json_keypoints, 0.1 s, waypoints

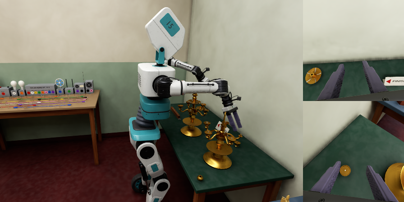R 608 -181 156, 27 -46 -85, -86 -51 1, 68. L 618 245 304, 69 7 -73, 10 -99 0, 48. Base. Camera -201 -1139 741, 18 92 -34, 98 -18 2
{"right": {"points": [576.3, -126.2, 257.7, 646.2, -158.5, 155.7, 570.6, -203.8, 156.3]}, "left": {"points": [535.7, 236.4, 391.4, 621.5, 210.9, 304.5, 614.3, 278.7, 304.3]}, "base": [0.0, 0.0, 0.000]}

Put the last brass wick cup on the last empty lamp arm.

{"right": {"points": [571.6, -100.6, 196.8, 653.1, -133.5, 104.0, 583.6, -187.7, 104.0]}, "left": {"points": [547.4, 287.0, 340.9, 635.8, 270.4, 254.4, 622.0, 337.2, 254.4]}, "base": [-0.5, -0.1, 0.000]}
